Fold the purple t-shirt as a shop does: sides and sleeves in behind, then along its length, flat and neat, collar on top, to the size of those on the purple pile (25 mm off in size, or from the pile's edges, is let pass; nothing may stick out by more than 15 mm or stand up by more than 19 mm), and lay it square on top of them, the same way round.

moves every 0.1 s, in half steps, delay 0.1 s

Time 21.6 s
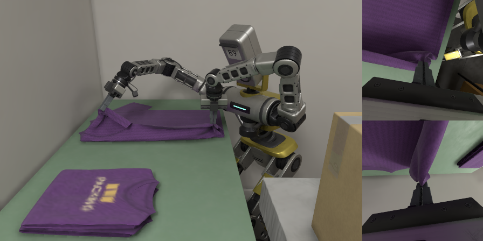C522 R410603543445572458550488414004e479573624 L533619540501598520600499495003e588543488

R502502538 L503500520
L501500506
R500500500 L500502500500500500500
R500500500
hold
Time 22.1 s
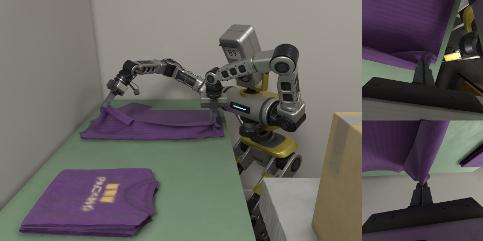C522 R410603550444571457550487414004e481576633 L533619543501598518600500495003e587542492

hold
hold
hold
hold
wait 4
R501506521497500499500 L501502506497500499500e500492516
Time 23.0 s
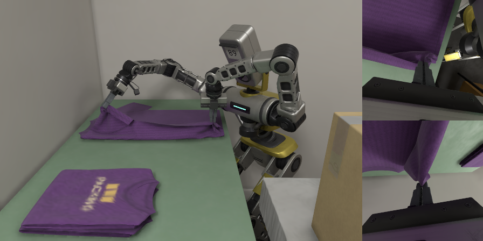C522 R410603550444571457550486414004e481576633 L533619543501598518600500495003e587542492

R502514538 L502506515496500500500e497492523
R500518547496500500500 L502510518494500501500e490496518
R500518542496500500500e506538541 L502510515496500500500e487500513
R502518541 L500510516496500500500e486502508
R502520541497500499500 L500510516496500500500e485504509
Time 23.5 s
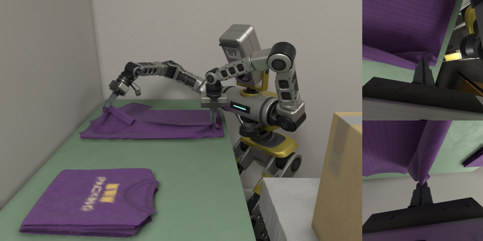C522 R411606559444570455550484415004e482582642 L534621546501599515600500495003e586541496

R502520538496500500500 L502510515496500500500
R501522537496500500500 L502510515496500500500
R500522535496500500500 L501512513496500500500
R501522532496500500500 L500512512496500500500
R503524531496500500500 L501512513496500500500
